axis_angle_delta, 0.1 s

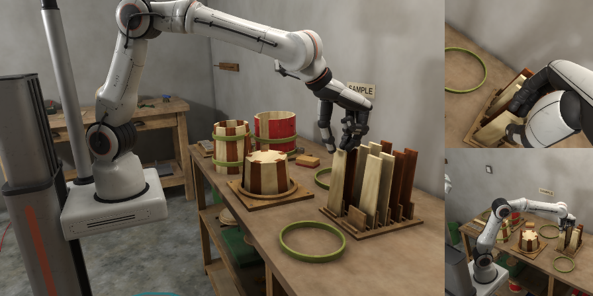R 654 -279 215, 0 1 -100, 100 0 0, 22, tips 21 45 177, 34 88 178, 9 88 178, -14 57 93, -30 56 84. Base. Camera 126 -1004 494, 25 92 -30, 96 -29 -8

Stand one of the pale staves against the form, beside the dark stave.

position: -0.7 -0.1 -0.6; rotation: 0.49 -0.41 -0.77 0.1; gripper: 2.2; thumb: 0.0 0.0 0.0; index: 0.0 0.0 0.0; middle: 0.0 0.0 0.0; ring: 0.0 0.0 -0.1; little: 0.0 0.0 -0.1
